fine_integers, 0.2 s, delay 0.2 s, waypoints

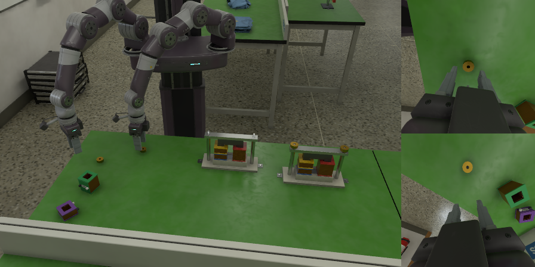R 439 -425 110, 0 0 -100, 81 59 0, 41. L 342 -183 45, 0 -1 -100, 98 -20 0, 51. Base. Camera 1566 52 948, -82 2 -58, 4 100 -2
43934,-42541,10977,14212,27959,-26,4057,34203,-18333,4472,24281,19823,-134,5079,0,0,0

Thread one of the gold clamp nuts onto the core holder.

43453,-42022,10477,14218,27956,-21,4057,34218,-17933,3872,24372,19907,49,5079,-7,9,-1
